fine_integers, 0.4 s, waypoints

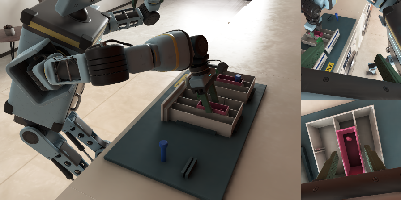R 614 -252 77, 34 -15 -93, -42 -91 0, 56. L 374 91 341, -7 -84 -54, -95 21 -21, 110. Base. Camera 487 -1032 593, -9 84 -54, 100 8 -3
61397,-25243,7744,29396,-6476,5677,5623,37418,9066,34126,13426,-18929,9726,11000,0,0,0

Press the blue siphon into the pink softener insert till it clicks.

60651,-25100,9543,29386,-6476,5675,5623,37417,9061,34120,13417,-18938,9740,11000,-63,38,-3
